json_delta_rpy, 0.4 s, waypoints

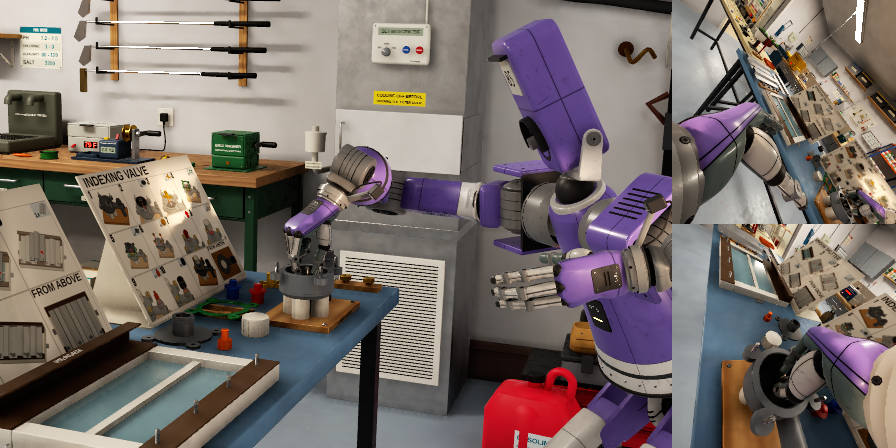R 553 -209 971, 2 0 -100, 98 17 1, 7, tips 15 31 124, 16 62 125, 6 45 62, -10 43 56. L 421 284 1081, 33 -93 -18, -92 -36 17, 96, tips 15 12 123, 21 -106 124, 4 -106 125, -13 -107 122. Base. Camera 1173 1318 1373, -40 -90 -18, -92 40 3

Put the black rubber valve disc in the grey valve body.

{"right": {"position": {"x": 0.1, "y": 0.3, "z": -10.1}, "grip": 0.00, "thumb": {"thumb_x": 1.3, "thumb_y": 8.9, "thumb_z": -2.2}, "index": {"index_x": 1.1, "index_y": -8.2, "index_z": -2.5}, "middle": {"middle_x": 0.0, "middle_y": -0.5, "middle_z": 0.4}, "ring": {"ring_x": 0.0, "ring_y": -0.4, "ring_z": 0.0}}, "left": {"position": {"x": -0.1, "y": -0.1, "z": -0.1}}}
